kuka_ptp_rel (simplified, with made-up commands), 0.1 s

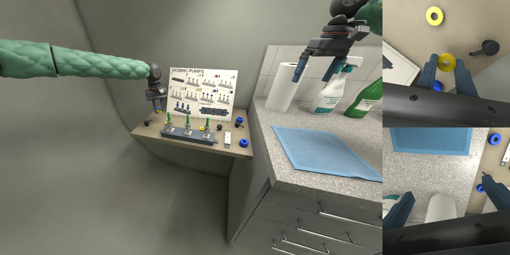R joints 133 74 -104 111 -69 111 -140, 598 -487 302, 0 0 -100, 0 100 0, 110. L joints 116 32 -117 93 111 -76 69, 835 128 76, 0 0 -100, -27 96 0, 28. Torso joints 472. Camera 149 -10 428, 81 -6 -58, -8 -100 0

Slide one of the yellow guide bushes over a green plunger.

L: PTP_REL {A1 1.29, A2 0.20, A3 0.51, A4 2.14, A5 0.64, A6 -0.46, A7 1.82}
L: GRIP(24.8)
